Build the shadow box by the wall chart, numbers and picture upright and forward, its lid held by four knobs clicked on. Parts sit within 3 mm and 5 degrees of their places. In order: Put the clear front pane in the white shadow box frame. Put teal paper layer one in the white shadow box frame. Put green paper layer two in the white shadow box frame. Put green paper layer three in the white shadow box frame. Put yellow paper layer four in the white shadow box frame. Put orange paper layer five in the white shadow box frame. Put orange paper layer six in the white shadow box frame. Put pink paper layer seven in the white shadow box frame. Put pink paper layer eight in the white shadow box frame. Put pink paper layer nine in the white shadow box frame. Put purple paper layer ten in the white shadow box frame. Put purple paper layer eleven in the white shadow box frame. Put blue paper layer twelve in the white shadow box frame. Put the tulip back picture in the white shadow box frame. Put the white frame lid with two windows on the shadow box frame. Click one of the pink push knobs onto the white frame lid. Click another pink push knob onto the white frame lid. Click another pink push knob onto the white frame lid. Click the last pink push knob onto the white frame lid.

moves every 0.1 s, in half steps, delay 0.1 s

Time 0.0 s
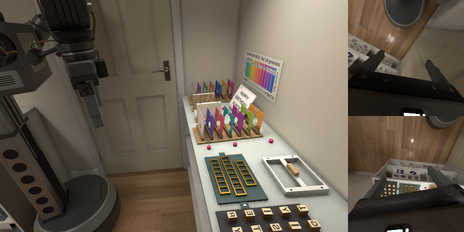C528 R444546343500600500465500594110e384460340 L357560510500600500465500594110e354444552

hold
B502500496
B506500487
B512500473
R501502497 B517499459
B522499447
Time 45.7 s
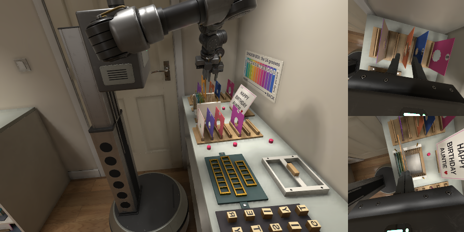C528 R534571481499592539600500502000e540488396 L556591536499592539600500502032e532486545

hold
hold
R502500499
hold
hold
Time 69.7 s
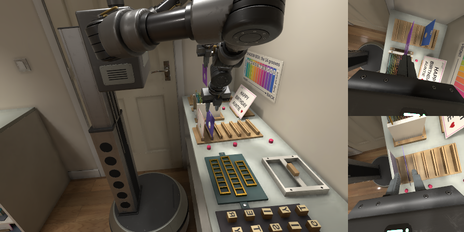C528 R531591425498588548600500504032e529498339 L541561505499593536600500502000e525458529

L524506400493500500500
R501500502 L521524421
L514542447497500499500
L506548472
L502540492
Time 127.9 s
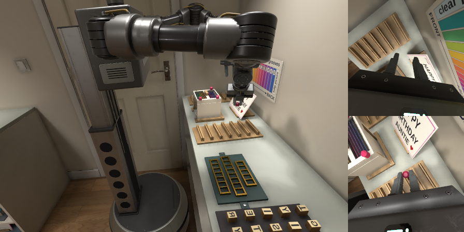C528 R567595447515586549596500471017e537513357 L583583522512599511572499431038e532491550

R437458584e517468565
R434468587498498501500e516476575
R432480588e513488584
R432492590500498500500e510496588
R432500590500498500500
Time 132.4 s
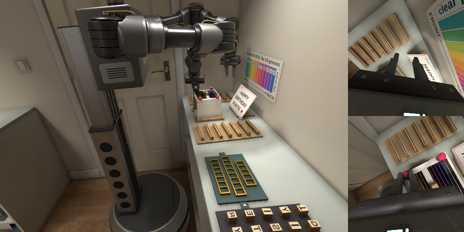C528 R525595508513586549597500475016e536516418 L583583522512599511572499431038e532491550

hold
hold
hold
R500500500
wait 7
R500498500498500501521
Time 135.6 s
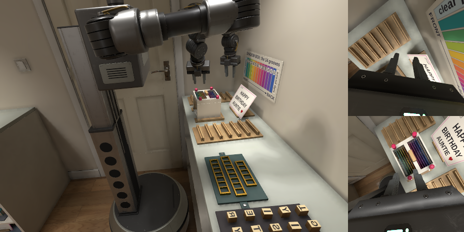C528 R526573475513587547597499475037e542497389 L583583522512599511572499431038e532491550

hold
hold
hold
hold
hold
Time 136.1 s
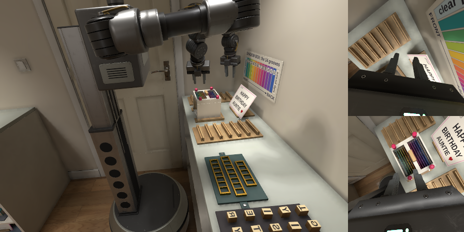C528 R526573475513587547597499475037e542497389 L583583522512599511572499431038e532491550

done
